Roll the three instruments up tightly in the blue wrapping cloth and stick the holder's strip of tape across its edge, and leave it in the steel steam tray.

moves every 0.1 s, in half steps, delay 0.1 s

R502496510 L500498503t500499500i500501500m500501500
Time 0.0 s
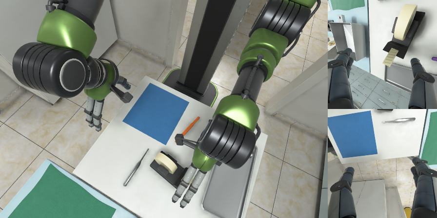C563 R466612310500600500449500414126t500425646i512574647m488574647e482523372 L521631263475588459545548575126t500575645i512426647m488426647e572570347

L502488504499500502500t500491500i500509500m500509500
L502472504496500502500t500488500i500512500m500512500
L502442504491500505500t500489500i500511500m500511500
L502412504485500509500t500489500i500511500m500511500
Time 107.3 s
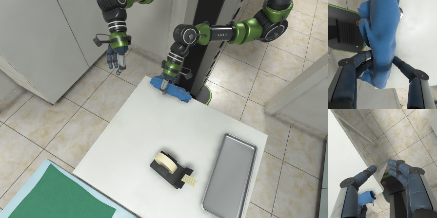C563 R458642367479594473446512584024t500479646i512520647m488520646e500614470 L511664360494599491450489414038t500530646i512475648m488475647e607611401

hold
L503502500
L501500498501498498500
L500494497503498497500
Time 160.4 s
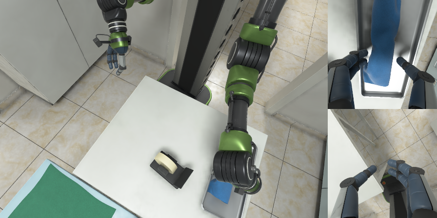C563 R458642366479594473446512584024t500479646i512520647m488520646e500614470 L562660265506599512589500455065t500541645i512460647m488458647e568601349

L492450509
L489440517
L486432524
L481426536497500500500
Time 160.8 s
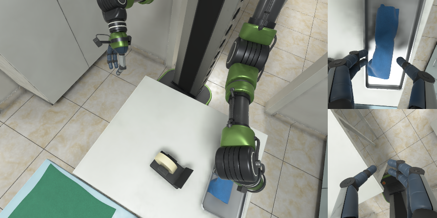C563 R458642366479594473446512584024t500479646i512520647m488520646e500614470 L561652266506599512589500455064t500541645i512460647m488459647e568601350

L474424548493500499500
L469428560490500500500
L466430565487500500500
L468442562488500498500
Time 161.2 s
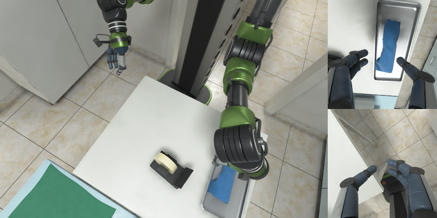C563 R458642366479594473446512584024t500479646i512520647m488520646e500614470 L557639273507599508589498455064t500541645i512460647m488459647e568604355

L475456550490500500500
L484472533
hold
hold
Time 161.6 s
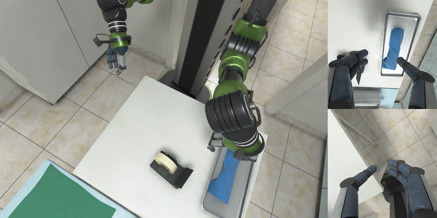C563 R458642367479594473446512584024t500479646i512520647m488520646e500614470 L552631282507600502589495455064t500541645i512460647m488459647e567607362

L500498503
hold
hold
hold
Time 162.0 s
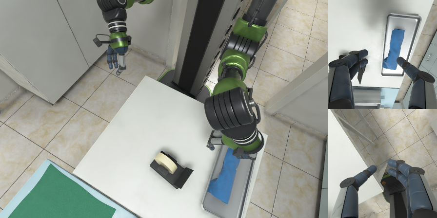C563 R458642366479594473446512584024t500479646i512520647m488520646e500614470 L552631282507600502589495455064t500541645i512460647m488459647e567607362

hold
hold
hold
hold
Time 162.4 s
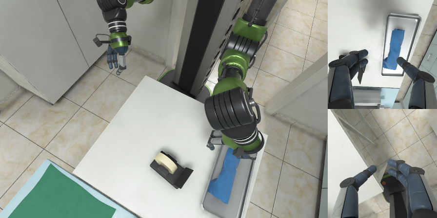C563 R458642366479594473446512584024t500479646i512520647m488520646e500614470 L552631282507600502589495455064t500541645i512460647m488459647e567607362

done
